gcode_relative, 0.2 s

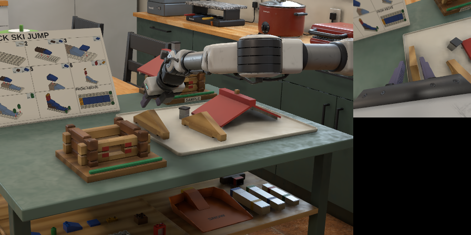R 864 154 95, 71 -24 -67, -32 -95 0, 40. Base. Camera -302 1371 545, 63 -72 -28, -75 -66 2

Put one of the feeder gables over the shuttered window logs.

G91 G1 X0.2 Y0.0 Z-6.3
